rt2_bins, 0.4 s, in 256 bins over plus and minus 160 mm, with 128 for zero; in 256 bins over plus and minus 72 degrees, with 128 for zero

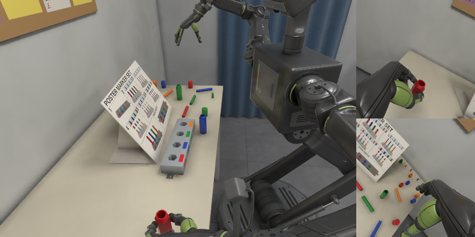R 309 -471 288, 0 0 -100, 100 0 0, 96, tips 15 -12 123, 21 106 124, 4 106 125, -13 107 122, -28 104 102. L 510 472 188, 25 -83 -50, -96 -29 0, 11, tips 16 -29 124, 15 -64 126, 6 -45 63, -10 -43 56, -22 -41 51. Base. Camera 478 752 599, -5 -85 -53, -99 11 -8

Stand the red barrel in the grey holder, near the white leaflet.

0 128 128 128 128 128 128 0 128 128 128 128 128 128 128 128 128 128 128 128 128 128 128 128 128 128 128 128 128 255 127 128 128 128 128 128 128 128 128 128 128 128 128 128 128 131 111 137
